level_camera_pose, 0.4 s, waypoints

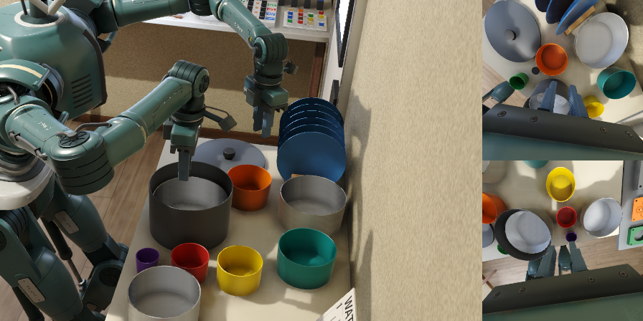R -49 813 1154, 0 100 0, -8 0 -100, 26. L 118 842 1383, 0 100 0, 56 0 -83, 24. Base. Camera 1081, 5 56 83, 100 -8 0
R488703538500600500492500400026 L529711596500600500556500417024 B500500500

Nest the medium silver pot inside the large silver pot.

L544722595501600500578500438024
